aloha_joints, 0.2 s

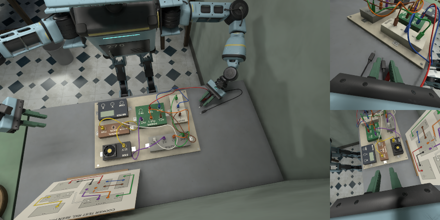R joints 136 62 -92 82 -51 91 -64, 529 -333 296, 0 57 -82, 100 -1 0, 25. L joints 118 90 -121 106 146 -37 89, 431 386 32, 38 -70 -61, -88 -47 -1, 24. Torso joints 396. Base. Camera 838 93 932, -40 7 -91, 16 99 0
[2.063, 1.577, -2.108, 1.848, 2.553, -0.650, 1.558, 0.22, 2.366, 1.075, -1.599, 1.429, -0.892, 1.584, -1.115, 0.23, 0.396, 0.000, 0.000, 0.000]

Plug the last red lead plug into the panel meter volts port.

[2.051, 1.564, -2.116, 1.841, 2.575, -0.628, 1.537, 0.22, 2.366, 1.075, -1.599, 1.429, -0.892, 1.583, -1.115, 0.23, 0.396, 0.000, 0.000, 0.000]
